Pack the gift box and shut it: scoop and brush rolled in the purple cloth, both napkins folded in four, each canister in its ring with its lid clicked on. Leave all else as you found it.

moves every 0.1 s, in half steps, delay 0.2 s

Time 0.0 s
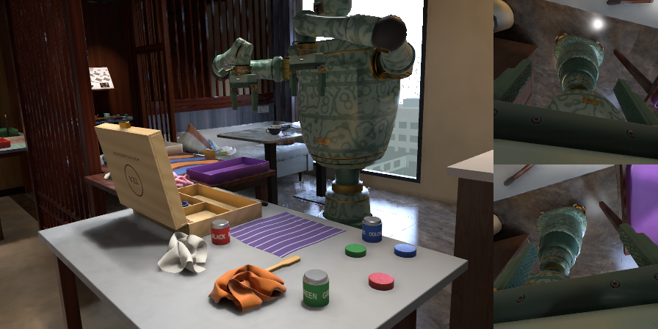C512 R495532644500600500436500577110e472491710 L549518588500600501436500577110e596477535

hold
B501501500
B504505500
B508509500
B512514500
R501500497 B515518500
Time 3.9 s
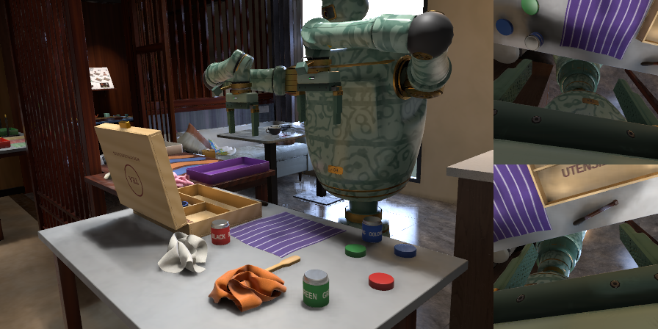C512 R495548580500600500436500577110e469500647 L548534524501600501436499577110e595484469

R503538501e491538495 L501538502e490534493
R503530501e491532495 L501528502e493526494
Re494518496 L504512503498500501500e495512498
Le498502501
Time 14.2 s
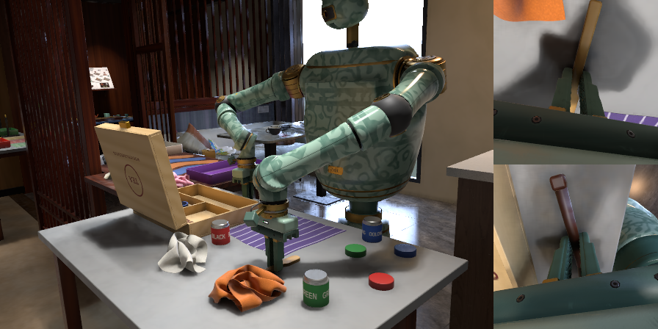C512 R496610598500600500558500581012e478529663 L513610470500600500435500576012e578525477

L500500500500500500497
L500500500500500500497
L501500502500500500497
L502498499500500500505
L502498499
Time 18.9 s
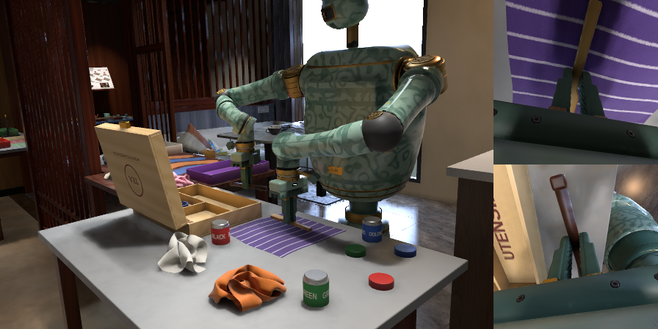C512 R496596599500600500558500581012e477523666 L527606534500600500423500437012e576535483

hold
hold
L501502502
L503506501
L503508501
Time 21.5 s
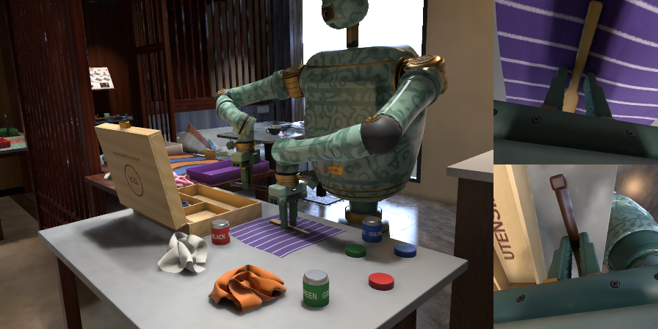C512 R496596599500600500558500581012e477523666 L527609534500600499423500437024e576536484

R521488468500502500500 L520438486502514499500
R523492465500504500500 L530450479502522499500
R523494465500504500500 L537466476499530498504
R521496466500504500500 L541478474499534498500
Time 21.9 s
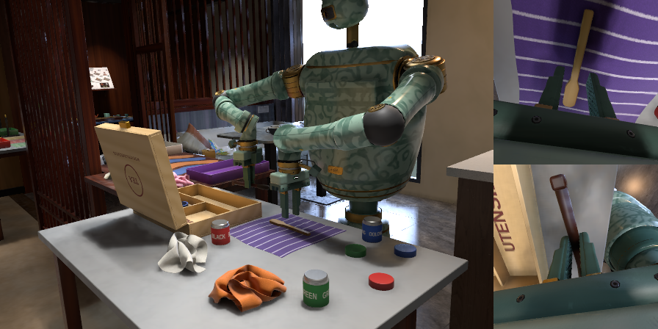C512 R498594595500600500559500581012e475524661 L529598532499600500419499441031e577529480

R518498467500506500500 L541484474501534497500
R518500467500506500500 L540486472499534498500
R521500468498504501500 L538486473500534500504
R521500468498504501500 L538486473500534500500
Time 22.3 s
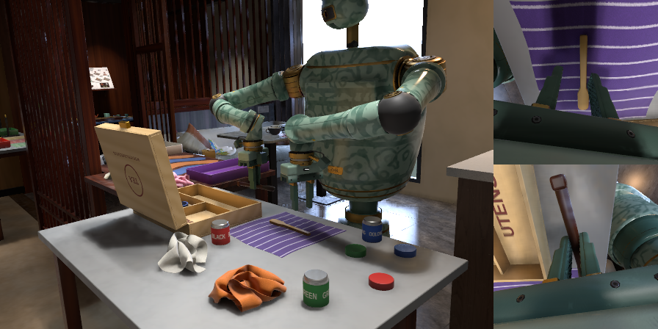C512 R503593587500600501562500579012e473527651 L537593527500600500407500462035e583523473

R521498468500504500500 L541486474501532497500
R520498467499506498500 L541486474501532497500
R521500464499506498500 L538486473500534500504
R522502461500504500500 L537488476500534500500
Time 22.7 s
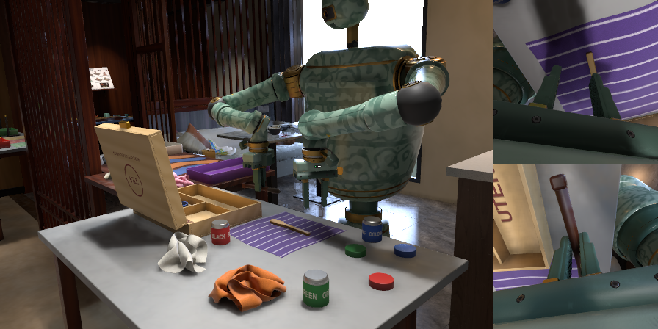C512 R507594580499600500564500577012e472530642 L545590521500600500401500486039e591517468

R524502458500504500500 L537490476499532498500
R527504454500506500500 L536490479499532498500
R531506448498508501500 L535490479499534498500
R536508439498508501500 L534492482500534500500
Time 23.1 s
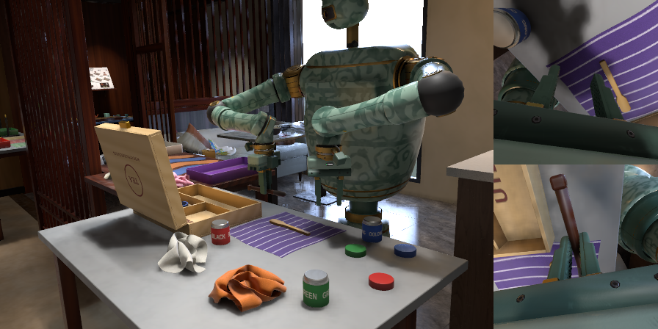C512 R511594573500600500567500574012e472533632 L552587516500600500400500509043e600513464

R537510432500508500500e520512420 L532494483500534500500
R539512427500508500500e522504415 L531496486499532498500
R541512423497508499500e527504417 L530496488499532498500
R543512422497508499500e532500417 L529496486500534500500
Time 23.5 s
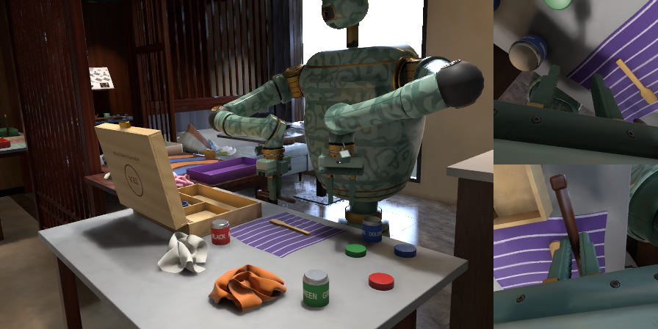C512 R519596559500600501572500570012e476536616 L560586511500600500407500537043e609508462

R540512426498508501500e537500423 L527496487500532500500
R534510440500508500500e534504440 L524498491500526500500
R524508456497506499500 L517498494500518500500
R511504477 L507498497499510498500
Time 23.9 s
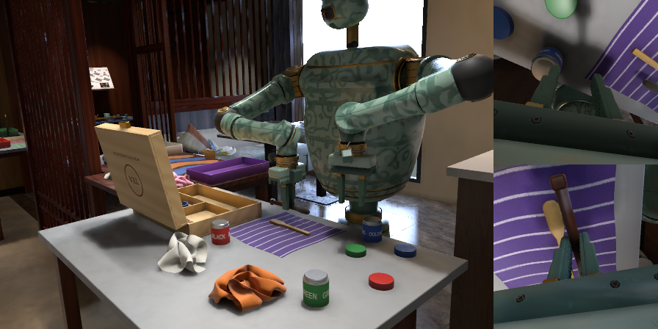C512 R527599542500600500576500565012e483536598 L567585509500600500419500558043e615506461

hold
R500498500500500500500
hold
hold
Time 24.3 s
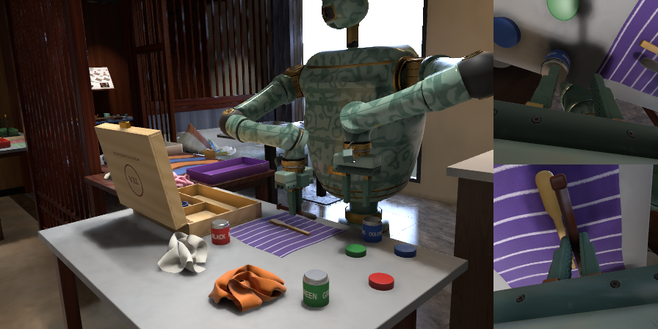C512 R531600536500600499577500563012e486537593 L569585508500600500425500566043e618505461

R498512501
R498526501
R498532501e504508500
R496528500500500500500e503500496
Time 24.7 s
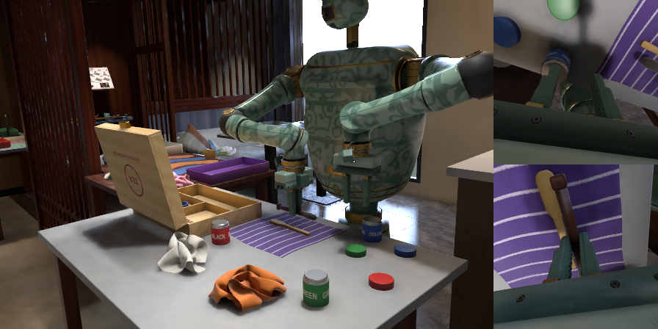C512 R530601536500600500577500563012e486538593 L569585508500600500424500565043e618505461

R497516499e501496497
hold
hold
hold
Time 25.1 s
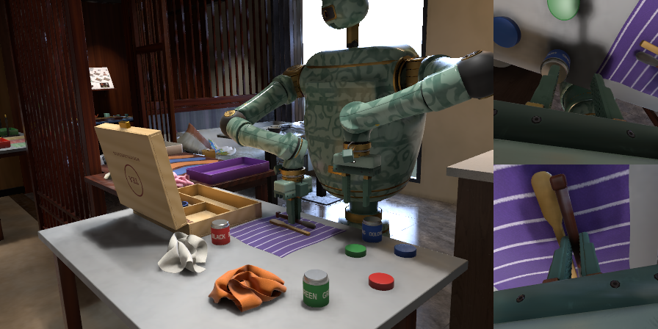C512 R530607536500600500577500563012e487538592 L569585508500600500424500565043e617505461

hold
R498500501500500500510
hold
hold
hold
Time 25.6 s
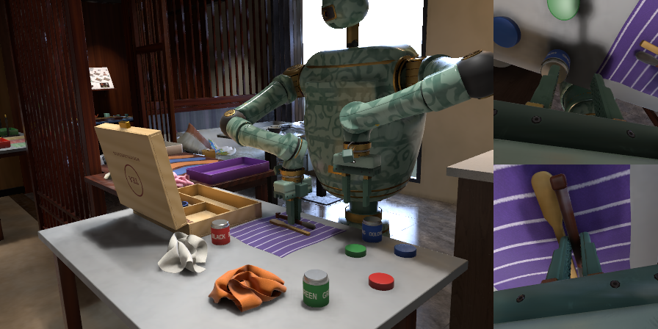C512 R530607536500600500577500563014e487538593 L569585508500600500424500565043e617505461

hold
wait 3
R501480502 L501500502
R501462506500498500500 L500500504501500502500
R498458514500488500500 L497500508
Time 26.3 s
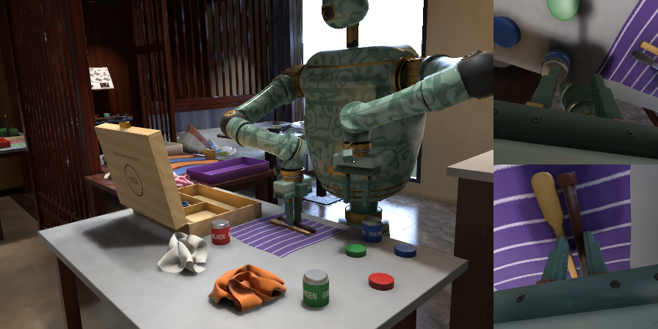C512 R530607536500600500577500563022e487538593 L569585508500600500424500565043e617505461

R498464519500476500503 L494502511500502500500
R496474524500470500500 L494504511500504500500
R496486524502468499500 L495504513500504500500
R498492523502466499500 L495504513500504500500
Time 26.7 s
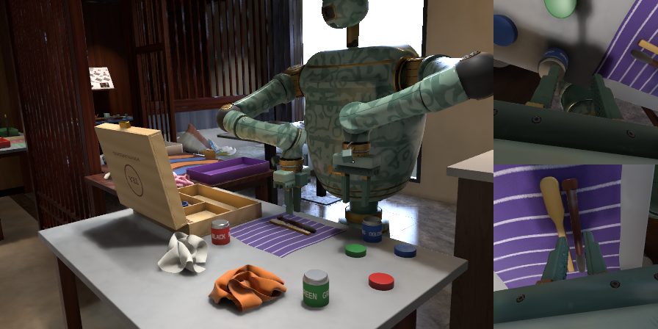C512 R529599538500600500571500570025e484533593 L568585509500600500425500566043e616505461

R498494523500466500503 L495504513
R496494524500466500500 L495504513500504500500
R496494524500466500500 L495504513
R496494524500466500500 L494504511500504500500
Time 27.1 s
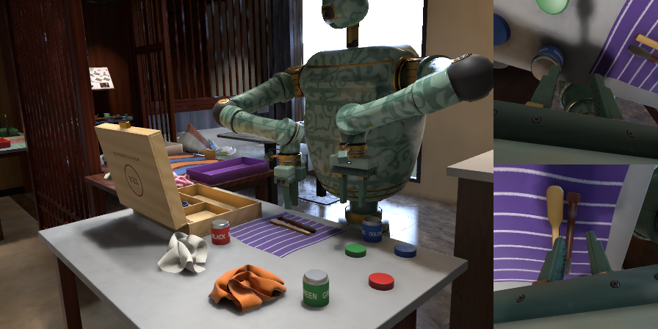C512 R528597543500600500552500585028e481529596 L567586512500600500426500568043e612506461

R498494523500466500500 L494504511
R498496523500466500500 L495506513500504500500
R498496523500468500503 L496506515
R498496523500468500500e493492512 L494506516500504500500
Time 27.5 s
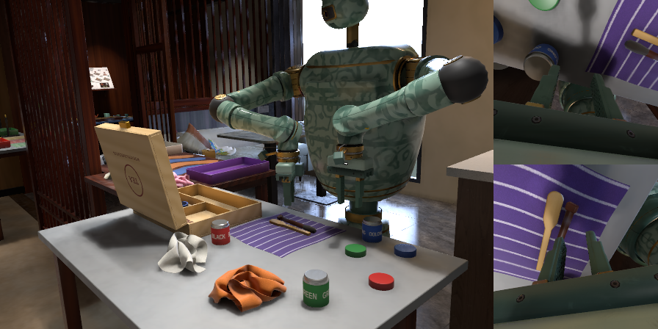C512 R528596548500600500532500595028e478525599 L566587514500600500428500570043e609507462

R499498522500466500500 L493508514501504502500
R499500521500466500500 L494510516501504502500
R499500522501466502500 L494510516500504500497
R501502522500468500500 L493512519500504500500
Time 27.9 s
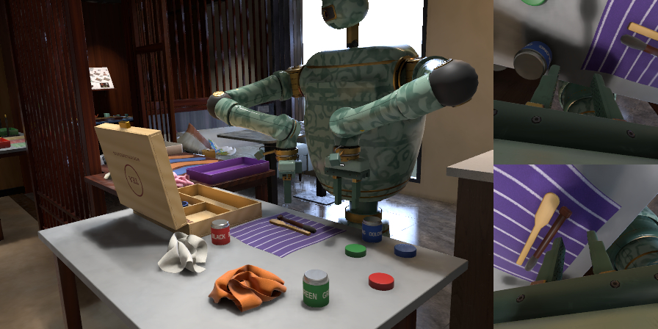C512 R527595553500600500504500600031e476523602 L564589517500600500430500572043e605509463

R501504522500468500500 L493514519500504500496
R503506521502466499500 L493516519500504500500
R503504521502466499500 L493516519500504500500
R502504519500466500500 L491516519500504500500
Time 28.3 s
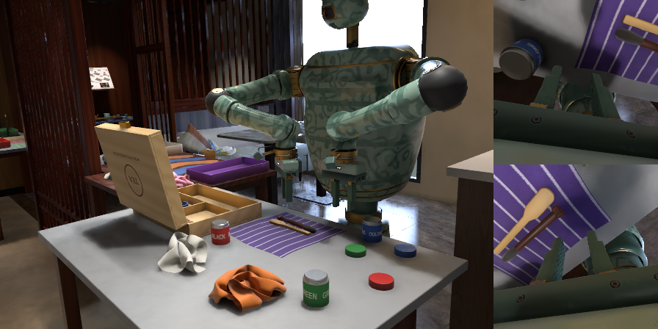C512 R527596558500600500479500598031e475520603 L563592521500600500432500574038e600511464

R502506519500466500500 L491516519500504500496
R503506521500466500500 L493516519500504500500
R503506521500468500500 L493514519501504502500
R503504516500474500500 L494512516501504502500
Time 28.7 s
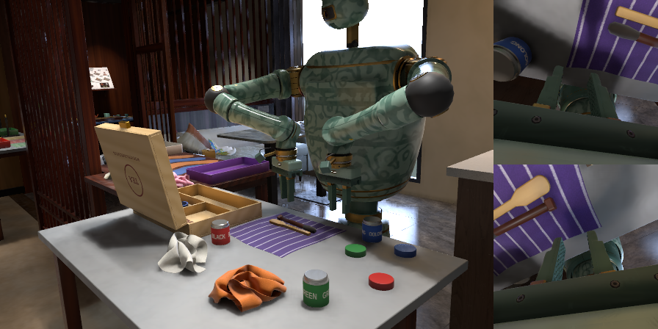C512 R527597562500600500454500589031e474518604 L561596525500600500434500576034e594514466

R501502511500482500500 L496508511
R501500506500490500500 L498504505500502500500
hold
hold
